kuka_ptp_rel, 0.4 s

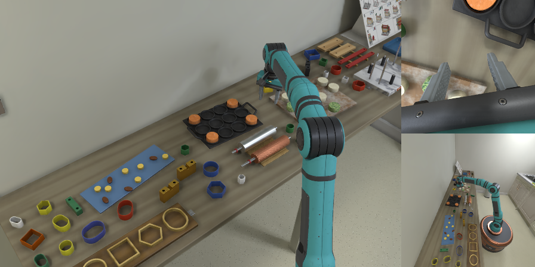R joints 56 20 80 0 80 30, 507 -659 85, 0 0 -100, 100 7 0, 57. Camera 79 742 1181, 35 -65 -67, -88 -48 0

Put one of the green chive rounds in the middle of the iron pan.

PTP_REL {A1 5.48, A2 1.45, A3 -0.71, A4 -0.01, A5 -0.74, A6 -5.48}
